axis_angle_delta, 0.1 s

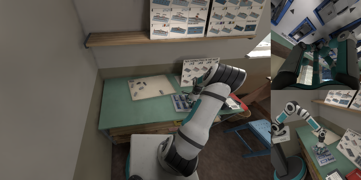R 481 -357 34, -20 -16 -97, 3 -99 16, 11, tips 0 -15 146, 25 -8 108, 8 11 146, -7 10 145, -25 -9 108. Base. Camera 19 186 794, 64 1 -77, 1 -100 0

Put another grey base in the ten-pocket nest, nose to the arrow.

position: 0.0 0.0 -0.1; rotation: 0.96 -0.21 0.18 0.1; gripper: 1.1; thumb: 0.0 0.1 0.0; index: 0.0 0.0 0.0; middle: 0.1 0.0 0.0; ring: -0.3 0.3 0.3; little: 0.0 0.0 0.1
base: 0.0 0.0 0.0
